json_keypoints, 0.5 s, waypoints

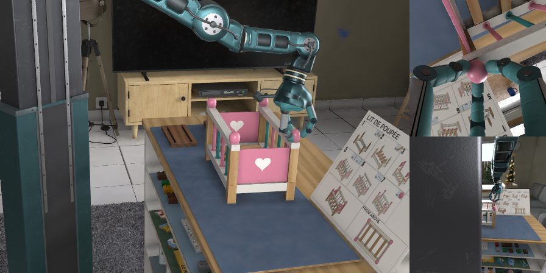R 418 431 210, -1 28 -96, -3 96 28, 25, tips 0 -22 152, 18 11 152, -18 10 152. Base. Camera 1214 -926 795, -59 72 -36, 76 65 4
{"arm": {"points": [419.1, 397.7, 325.6, 418.9, 409.6, 204.1, 417.7, 453.1, 216.8], "thumb": [0.0, -21.6, 152.4], "index": [18.2, 10.5, 151.5], "middle": [-17.5, 10.1, 152.1]}, "base": [0.0, 0.0, 0.000]}

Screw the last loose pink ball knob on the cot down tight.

{"arm": {"points": [386.5, 417.3, 325.8, 403.3, 425.9, 206.3, 429.9, 438.3, 214.9], "thumb": [0.0, -10.7, 147.9], "index": [6.6, 3.3, 146.2], "middle": [-5.5, 2.7, 146.1]}}
